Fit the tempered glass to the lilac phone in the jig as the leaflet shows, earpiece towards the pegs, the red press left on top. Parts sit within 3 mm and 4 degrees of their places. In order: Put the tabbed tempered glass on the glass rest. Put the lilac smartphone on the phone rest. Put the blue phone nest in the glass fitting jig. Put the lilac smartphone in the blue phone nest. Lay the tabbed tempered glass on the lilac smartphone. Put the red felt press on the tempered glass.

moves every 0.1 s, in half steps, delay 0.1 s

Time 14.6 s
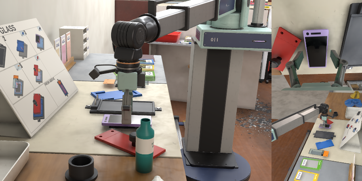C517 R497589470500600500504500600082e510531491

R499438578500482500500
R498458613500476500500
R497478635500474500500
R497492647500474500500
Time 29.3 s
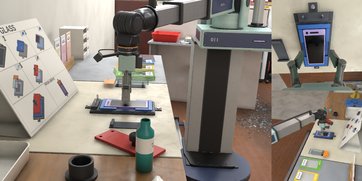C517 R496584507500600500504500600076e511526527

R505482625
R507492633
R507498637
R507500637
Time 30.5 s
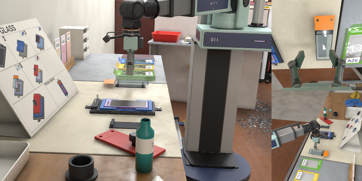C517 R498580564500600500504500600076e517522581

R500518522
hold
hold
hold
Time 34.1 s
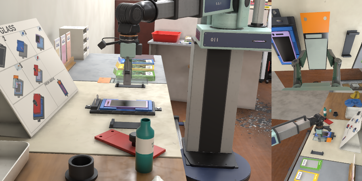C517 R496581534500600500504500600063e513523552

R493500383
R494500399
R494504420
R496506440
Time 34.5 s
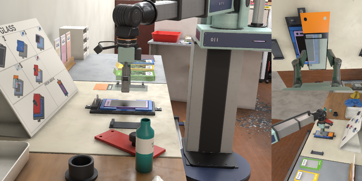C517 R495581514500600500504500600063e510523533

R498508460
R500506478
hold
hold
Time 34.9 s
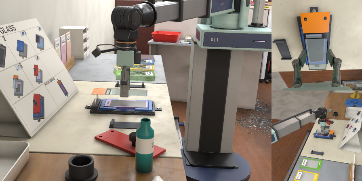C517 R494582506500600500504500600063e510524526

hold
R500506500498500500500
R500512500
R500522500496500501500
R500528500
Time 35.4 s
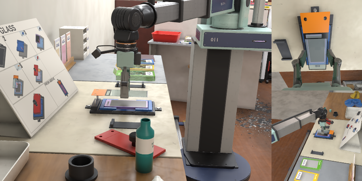C517 R494583505500600499504501600063e510525526

R500532500
R500530500
R500524500
R500518500
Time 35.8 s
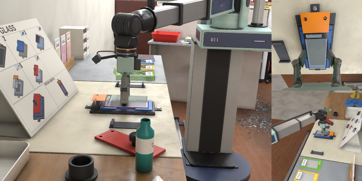C517 R494588505500600498504502600063e510529526

hold
R500506500
hold
hold
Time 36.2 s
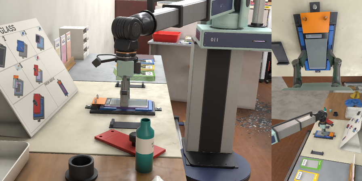C517 R494590505500600498504502600063e510531526

hold
R500500500500500500512
hold
hold
hold
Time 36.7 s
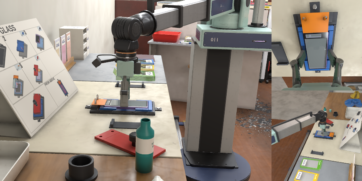C517 R494590505500600498504502600074e510531526

hold
hold
R500490500500500500481
R500472500
R502454487500504500500
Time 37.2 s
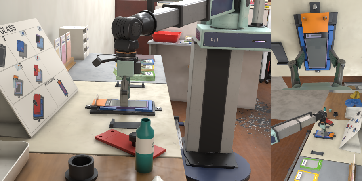C517 R494589505499600498504502600070e510531526

R505440462500510500500
R508444427502518500500
R509462396502522500500
R513480373502524500500
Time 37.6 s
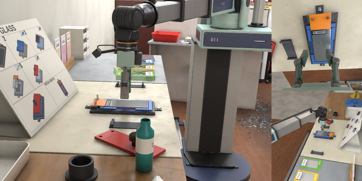C517 R495581499499600498510502599056e510524522

R513492363500526500500
R516498358500526500500
R514500358500528500500
R516500358500526500500
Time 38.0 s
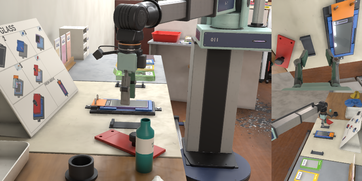C517 R498579477499600499524501597056e511521501

R514500360500526500500
R515500362500526500500
R515500371500524500500
R513502381500522500500
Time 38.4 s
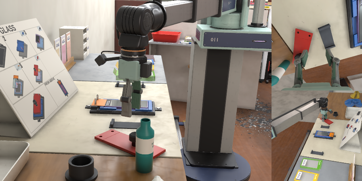C517 R500579455499600500538500592056e512521479

R510504398500520500500
R508510419500516500500
R506516442500512500500
R505516464
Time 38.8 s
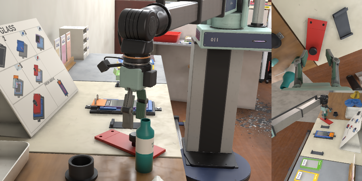C517 R502580439499600501548500588056e513522462

R502510481
hold
hold
hold
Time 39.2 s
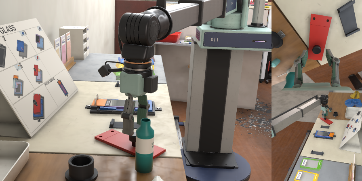C517 R502582435499600501550500587056e514524457

R502512500
R502522500500500498500
R502530500
R500530500
R500526500
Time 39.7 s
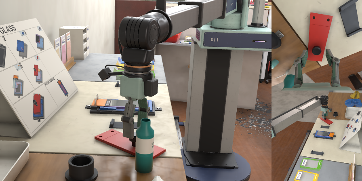C517 R503584435500600500550500587056e514526457

R500520500
R500514500
hold
hold
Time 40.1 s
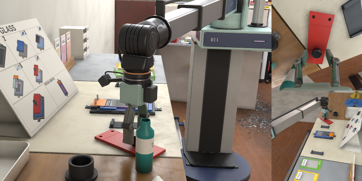C517 R503588435500600500550500587056e513529457

hold
hold
R500500500500500500466
hold
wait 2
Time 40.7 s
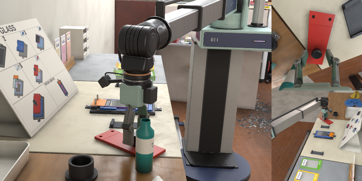C517 R503588435500600500550500587054e513530457

hold
hold
R500494500
R500480500
R500462500
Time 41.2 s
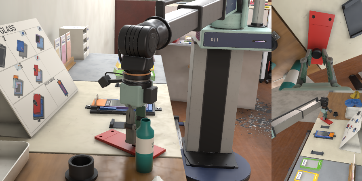C517 R503588435500600500550500587031e513530457

R500440502500498500500
R500430518500492500500
R497430546500484500500
R492444581500476500500
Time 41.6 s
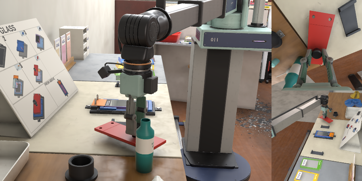C517 R503581436500600500548500588031e513523458

R489466608500470500500
R487482627500466500500
R489494635500464500500
R489498637500464500500
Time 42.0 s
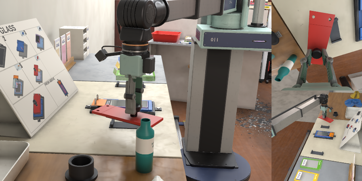C517 R501574451500600500535500594031e513517473

R487498637500464500500
R487498637502464500500
R487498637502466500500
R489500635502466500500
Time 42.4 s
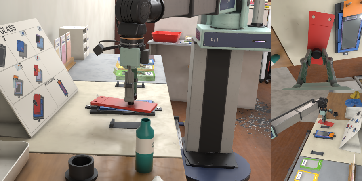C517 R499574473500600500515500599031e512516494

R489500627500468500500
R491500614500470502500
R493500597500476502500
R494504579502480500500
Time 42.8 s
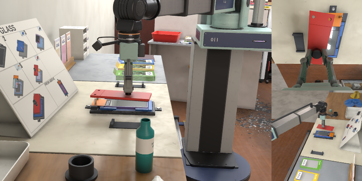C517 R497574493500600500497500600031e511517514

R495506558502484500500
R496506540
R498504521500494500500
hold
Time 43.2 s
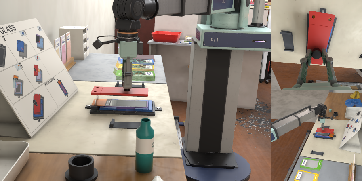C517 R496575504500600500487500599031e511517524

hold
hold
R500506500
R500514500
R500526500
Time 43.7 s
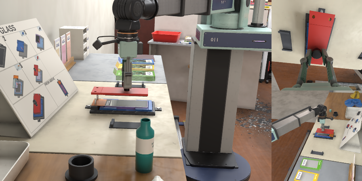C517 R496575505500600500486500599031e510518525

R500532500
R500534500
R500534500
R500528500
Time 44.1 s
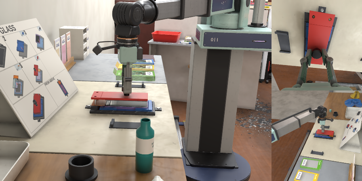C517 R496580505500600500486500599031e510522525

R500520500
hold
hold
R500502500
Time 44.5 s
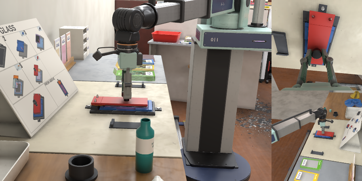C517 R495583505500600500486500599031e510525525

hold
hold
R500504500500500500525
hold
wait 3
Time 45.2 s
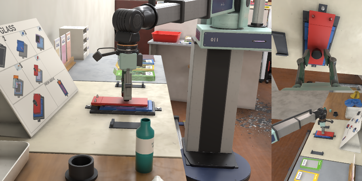C517 R495584505500600500486500599054e510525525

hold
R500490500
R500474500
R500452500
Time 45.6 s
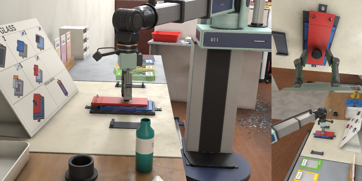C517 R495583505500600500486500599056e510525525

R500428500
R502406500
R506390501
R518392500
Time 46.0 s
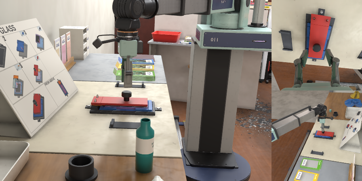C517 R496572505500600500486500599056e511517525

R536408499
R549436498
R553464497
R542484498
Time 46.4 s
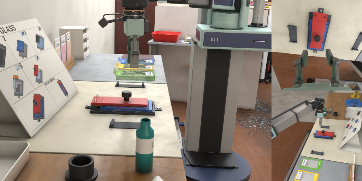C517 R501558505500600500486500599056e515503525

R526494499
hold
hold
hold
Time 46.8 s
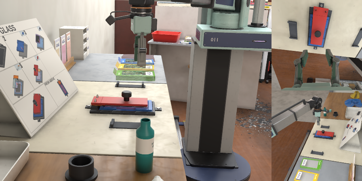C517 R505556505500600500486500599056e520501525

hold
hold
hold
hold
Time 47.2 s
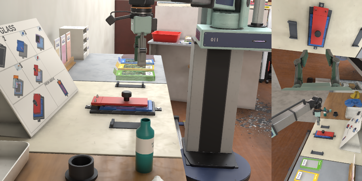C517 R506556505500600500486500599056e520501525

hold
hold
hold
hold
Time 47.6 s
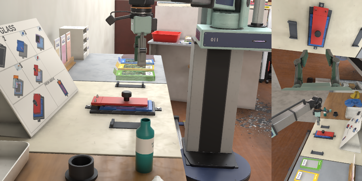C517 R505556505500600500486500599056e520501525

done
